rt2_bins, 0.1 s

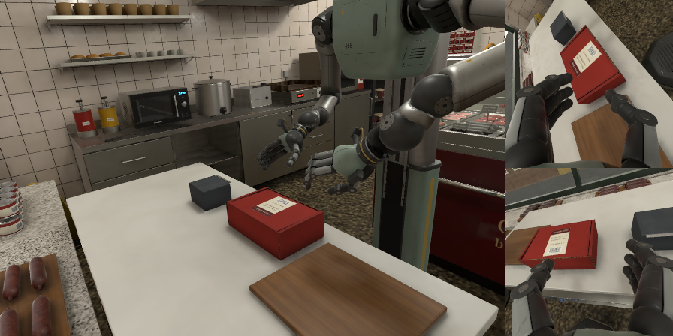R 419 -76 1007, 82 36 -43, 32 -93 -17, 110, tips 0 -64 145, 23 63 147, 0 63 146, -23 63 146. L 463 245 1050, 24 -72 -65, -76 28 -59, 49, tips 0 34 145, 23 -33 147, 0 -33 147, -23 -33 146. Base. Camera 885 822 1354, -37 -87 -33, -91 41 -8

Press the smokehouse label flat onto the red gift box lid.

0 128 128 128 128 128 128 34 128 128 128 128 128 128 128 128 128 128 128 128 128 128 128 128 128 128 154 128 128 128 128 128 128 128 128 128 128 128 128 128 128 128
